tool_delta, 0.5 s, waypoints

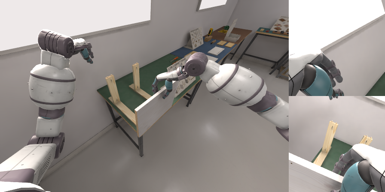R 96 438 446, -14 98 -15, -70 0 72, 39, tips 21 28 153, 34 87 155, 9 87 154. L -335 295 607, 2 91 42, 31 40 -86, 16, tips 21 -40 154, 34 -76 154, 9 -76 155. Base. Head 2 46. Camera 1537, 0 72 70, 100 0 0

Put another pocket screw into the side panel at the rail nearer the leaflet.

R502507443497497505502t500499500i500501500m500501500 L500500499500500500499t500500500i500501501m500500500 B500500500
